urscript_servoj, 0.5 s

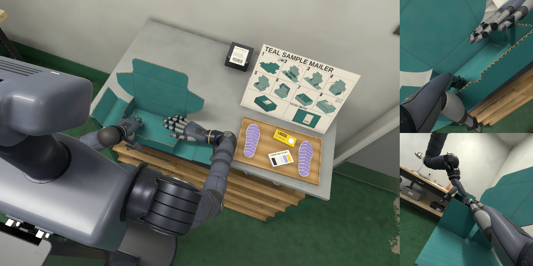R joints 15 17 -11 62 95 -88 -96, 434 -111 834, -12 63 -77, 8 78 62, 28, tips 51 105 75, 27 144 97, 4 153 102, -18 145 97, -40 123 84. L joints -4 19 -45 115 -18 -70 48, 379 66 834, 5 0 -100, -100 7 -5, 96, tips 15 12 123, 21 -106 124, 4 -107 125, -13 -107 122, -28 -103 103. Torso joints 816. Base. Camera -39 -268 1856, 46 7 -88, 32 -94 10
servoj([0.2634, 0.2887, -0.1913, 1.0778, 1.6661, -1.5276, -1.6811]) # right
rq_move(180) # right
set_thumb([0.051, 0.105, 0.075]) # right
set_index([0.027, 0.144, 0.097]) # right
set_middle([0.004, 0.153, 0.102]) # right
set_ring([-0.018, 0.145, 0.097]) # right
set_little([-0.040, 0.123, 0.084]) # right
servoj([-0.0665, 0.3320, -0.7893, 1.9989, -0.3146, -1.2252, 0.8354]) # left
rq_move(0) # left
set_thumb([0.015, 0.012, 0.123]) # left
set_index([0.021, -0.106, 0.124]) # left
set_middle([0.004, -0.107, 0.125]) # left
set_ring([-0.013, -0.107, 0.122]) # left
set_little([-0.028, -0.103, 0.103]) # left
set_torso([0.816])
set_base([0.000, 0.000, 0.0000])

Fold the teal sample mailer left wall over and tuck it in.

servoj([0.2674, 0.2801, -0.1971, 1.0374, 1.6579, -1.5275, -1.7059]) # right
rq_move(162) # right
set_thumb([0.063, 0.099, 0.078]) # right
set_middle([0.004, 0.154, 0.102]) # right
set_little([-0.040, 0.120, 0.088]) # right
servoj([-0.0566, 0.3196, -0.7736, 1.9740, -0.2698, -1.2386, 0.8069]) # left
set_middle([0.004, -0.106, 0.126]) # left
set_little([-0.028, -0.104, 0.102]) # left
set_torso([0.814])
set_base([0.000, 0.000, 0.0002])
